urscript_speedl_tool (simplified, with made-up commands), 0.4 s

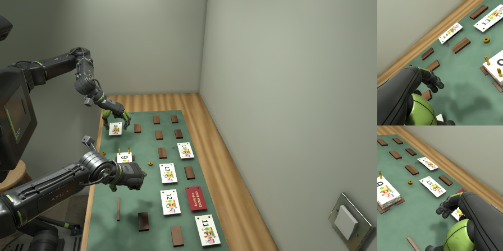R -166 637 640, -20 94 28, 81 0 59, 60, tips 15 10 124, 24 84 125, 7 85 125, -10 41 66, -21 39 60. L -279 663 1012, 0 100 0, -98 0 -20, 60, tips 15 -9 124, 23 -84 125, 6 -84 125, -10 -40 66, -22 -39 60. Base. Camera 1587, 3 53 84, 100 -6 0

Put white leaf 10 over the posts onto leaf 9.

right: speedl(in_tool([0.002, 0.001, 0.000, 0.00, 0.00, 0.00]), a=5)
right: rq_move(95)
right: set_thumb([0.000, 0.000, 0.000])
right: set_index([0.000, 0.000, 0.000])
right: set_middle([0.000, 0.000, 0.000])
right: set_ring([0.000, 0.000, 0.000])
right: set_little([0.000, 0.000, 0.000])
left: speedl(in_tool([-0.170, 0.027, 0.057, 0.01, 0.00, 0.03]), a=5)
left: rq_move(95)
left: set_thumb([0.000, 0.000, 0.000])
left: set_index([0.000, 0.000, 0.000])
left: set_middle([0.000, 0.000, 0.000])
left: set_ring([0.000, 0.000, 0.000])
left: set_little([0.000, 0.000, 0.000])
set_base([0.000, 0.000, 0.000])
